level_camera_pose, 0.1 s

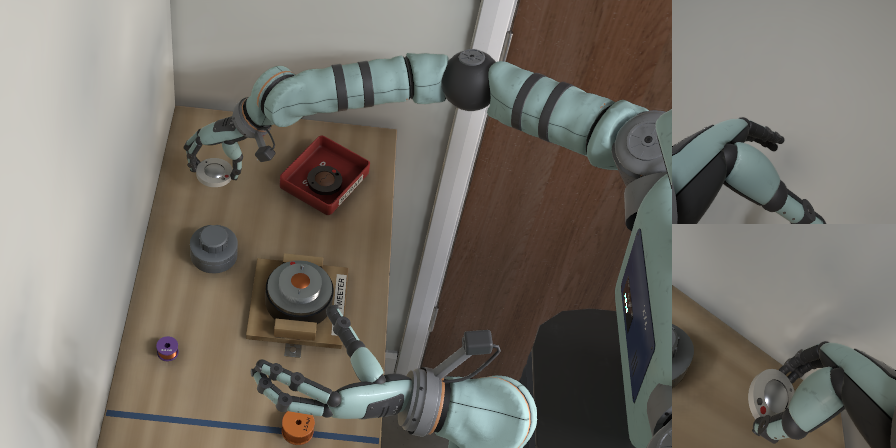R -89 1361 1188, -2 100 -7, -97 0 24, 53, tips 13 8 105, 18 74 105, 3 74 105. L 37 895 568, -72 -14 68, 67 8 74, 81, tips 13 10 103, 18 -89 104, 3 -89 105. Base. Camera 1423, 6 78 62, 100 -8 0
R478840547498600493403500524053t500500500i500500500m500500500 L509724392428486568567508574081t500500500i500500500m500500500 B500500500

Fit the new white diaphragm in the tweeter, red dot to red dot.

R480832544493597476400495509038t501512499i500492500m500494500
